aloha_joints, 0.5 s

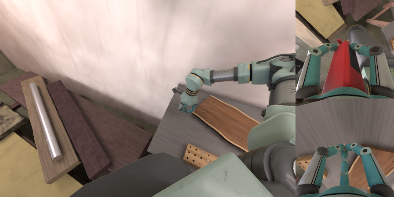R joints 96 69 -124 107 -118 74 -71, 410 -416 956, 0 -1 -100, 0 -100 1, 3, tips 0 -10 146, 8 5 146, -9 4 146. L joints 143 52 -108 107 -102 131 -53, 378 288 1362, 2 1 -100, 51 -86 0, 39, tips 0 24 145, 19 -17 146, -31 -9 146. Torso joints 497. Base. Head -24 47. Camera 99 -32 1532, 62 -28 -73, -41 -91 0
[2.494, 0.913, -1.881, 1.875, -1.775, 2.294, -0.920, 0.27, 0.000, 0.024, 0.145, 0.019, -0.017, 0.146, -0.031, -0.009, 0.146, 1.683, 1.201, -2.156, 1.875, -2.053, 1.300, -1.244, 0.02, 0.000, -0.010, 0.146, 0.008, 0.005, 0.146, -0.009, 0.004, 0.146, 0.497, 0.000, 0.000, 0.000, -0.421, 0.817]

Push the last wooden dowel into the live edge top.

[2.496, 0.911, -1.882, 1.872, -1.775, 2.297, -0.923, 0.17, -0.001, -0.008, 0.125, -0.019, 0.006, 0.115, 0.016, 0.013, 0.113, 1.683, 1.202, -2.155, 1.875, -2.053, 1.298, -1.243, 0.00, 0.000, -0.004, 0.143, 0.000, 0.000, 0.141, -0.001, 0.001, 0.142, 0.497, 0.000, 0.000, 0.001, -0.418, 0.818]
